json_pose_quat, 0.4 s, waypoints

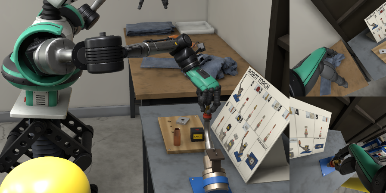R 537 -273 249, 0 0 -100, 70 -71 0, 7, tips 8 35 124, 25 56 126, 5 56 125, -10 41 57, -22 41 52. L 434 402 463, 0 0 -100, -100 0 0, 96, tips 15 12 123, 21 -106 124, 4 -106 125, -13 -107 122, -28 -104 102. Base. Camera 243 -1446 777, 7 92 -38, 100 -9 -2
{"right": {"position": [0.537, -0.273, 0.249], "rotation": [0.000, 0.925, 0.381, -0.001], "gripper": 0.007, "thumb": [0.008, 0.035, 0.124], "index": [0.025, 0.056, 0.126], "middle": [0.005, 0.056, 0.125], "ring": [-0.010, 0.041, 0.057], "little": [-0.022, 0.041, 0.052]}, "left": {"position": [0.434, 0.402, 0.463], "rotation": [0.001, 0.707, -0.707, 0.002], "gripper": 0.096, "thumb": [0.015, 0.012, 0.123], "index": [0.021, -0.106, 0.124], "middle": [0.004, -0.106, 0.125], "ring": [-0.013, -0.107, 0.122], "little": [-0.028, -0.104, 0.102]}, "base": [0.000, 0.000, 0.000]}

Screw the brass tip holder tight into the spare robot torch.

{"right": {"rotation": [0.000, 0.924, 0.383, -0.001], "gripper": 0.000, "thumb": [0.016, 0.043, 0.121], "index": [0.023, 0.052, 0.124], "middle": [0.005, 0.052, 0.123], "ring": [-0.010, 0.042, 0.056], "little": [-0.021, 0.042, 0.051]}, "left": {"position": [0.433, 0.401, 0.463]}}
